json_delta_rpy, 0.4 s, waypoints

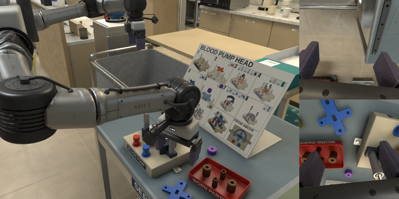R 421 -588 117, 0 1 -100, -52 86 1, 94. L 519 -8 250, 0 0 -100, 0 -100 0, 94. Base. Camera 155 -1045 563, 33 81 -48, 92 -38 -1

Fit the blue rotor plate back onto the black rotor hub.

{"right": {"position": {"x": -16.8, "y": -43.4, "z": -68.5}, "rotation": {"roll": -0.6, "pitch": 0.0, "yaw": 8.3}}, "left": {"position": {"x": 0.2, "y": 0.1, "z": 0.1}}, "base": {"forward": 0.0, "left": 0.1, "turn_left": 0.0}}
